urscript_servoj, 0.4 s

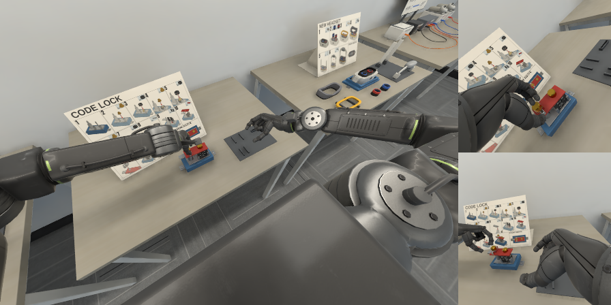R joints 94 105 -120 126 112 -14 20, 396 -302 193, 13 75 -64, 98 -17 0, 32, tips 12 8 104, 12 70 105, 5 37 62, -8 34 55, -18 33 50. L joints 86 14 -105 102 45 -60 90, 487 -91 142, -6 -15 -99, -96 29 1, 26, tips 13 -21 104, 20 -59 105, 5 -59 105, -8 -34 55, -18 -33 50. Torso joints 765. Base. Camera 114 -39 624, 48 -29 -83, -52 -86 0
servoj([1.6466, 1.8302, -2.1005, 2.2073, 1.9469, -0.2496, 0.3469]) # right
rq_move(153) # right
set_thumb([0.012, 0.008, 0.104]) # right
set_index([0.012, 0.070, 0.105]) # right
set_middle([0.005, 0.037, 0.062]) # right
set_ring([-0.008, 0.034, 0.055]) # right
set_little([-0.018, 0.033, 0.050]) # right
servoj([1.4938, 0.2429, -1.8320, 1.7736, 0.7850, -1.0542, 1.5680]) # left
rq_move(174) # left
set_thumb([0.013, -0.021, 0.104]) # left
set_index([0.020, -0.059, 0.105]) # left
set_middle([0.005, -0.059, 0.105]) # left
set_ring([-0.008, -0.034, 0.055]) # left
set_little([-0.018, -0.033, 0.050]) # left
set_torso([0.765])
set_base([0.000, 0.000, 0.0000])

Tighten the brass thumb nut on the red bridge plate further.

servoj([1.6450, 1.8291, -2.1010, 2.2084, 1.9450, -0.2471, 0.3483]) # right
rq_move(152) # right
set_thumb([0.013, 0.008, 0.104]) # right
set_little([-0.018, 0.033, 0.049]) # right
servoj([1.4601, -0.0262, -1.8608, 1.4485, 0.8073, -1.1423, 1.5135]) # left
rq_move(160) # left
set_thumb([0.013, -0.018, 0.104]) # left
set_index([0.020, -0.061, 0.105]) # left
set_middle([0.005, -0.061, 0.106]) # left
set_little([-0.018, -0.033, 0.049]) # left
